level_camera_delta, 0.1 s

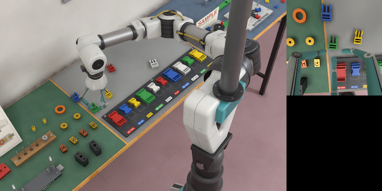R -203 1312 1076, -3 100 5, 98 2 22, 36, tips 0 -34 199, 29 16 200, -5 3 199. Camera 1362, -1 76 65, 100 1 0

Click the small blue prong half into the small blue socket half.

R445500538501503501499t500500500i500500500m500500500
